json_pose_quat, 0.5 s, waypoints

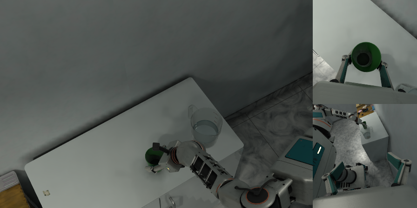R 433 -68 412, -12 79 -60, 99 4 -14, 144. L 395 754 62, 47 32 -82, 56 -83 0, 68. Camera -201 1002 1608, 45 -21 -87, -48 -87 -4
{"right": {"position": [0.433, -0.068, 0.412], "rotation": [0.362, -0.641, -0.625, -0.260], "gripper": 0.144}, "left": {"position": [0.395, 0.754, 0.062], "rotation": [0.087, -0.913, -0.281, -0.284], "gripper": 0.068}}

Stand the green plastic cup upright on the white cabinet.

{"right": {"position": [0.432, -0.068, 0.412]}, "left": {"position": [0.394, 0.754, 0.053], "rotation": [0.082, -0.913, -0.282, -0.282], "gripper": 0.063}}
